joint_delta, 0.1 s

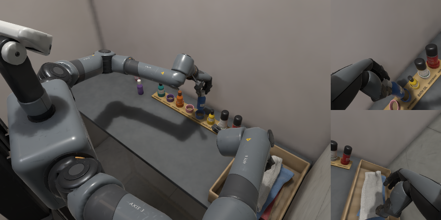R joints 91 88 -95 109 -108 52 -124, 568 -259 207, -1 -2 -100, 99 -11 -1, 58, tips 17 9 124, 27 84 125, 6 84 125, -16 84 121. L joints 52 49 -54 103 36 -81 71, 651 147 170, -1 0 -100, -98 -19 1, 14, tips 17 -32 123, 25 -64 124, 6 -62 125, -14 -58 120. Torso joints 668. Base. Camera 150 -534 933, 29 63 -72, 89 -46 -4

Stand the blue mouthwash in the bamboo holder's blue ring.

R500500500500500500500501t500501500i500500500m500500500r500500500 L492493493492488511504486t502488497i500506498m500505498r500500500 B500500500
